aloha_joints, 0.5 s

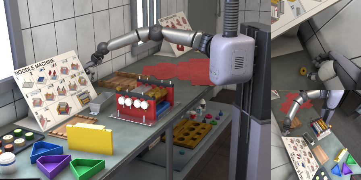R joints 107 43 31 43 -56 -35 19, 646 -459 70, 0 0 -100, 90 -43 0, 29, tips 13 18 105, 20 60 105, 5 60 105, -9 34 55. Torso joints 770. Base. Camera 867 1461 714, -23 -91 -35, -97 26 -3
[1.876, 0.742, 0.535, 0.754, -0.985, -0.607, 0.329, 0.36, 0.013, 0.018, 0.105, 0.020, 0.060, 0.105, 0.005, 0.060, 0.105, -0.009, 0.034, 0.055, 0.770, 0.000, 0.000, 0.000]

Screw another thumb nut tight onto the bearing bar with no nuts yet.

[1.759, 0.720, 0.552, 0.705, -0.950, -0.536, 0.322, 0.40, 0.013, 0.016, 0.105, 0.020, 0.062, 0.105, 0.005, 0.062, 0.105, -0.009, 0.034, 0.054, 0.770, 0.000, 0.000, 0.000]
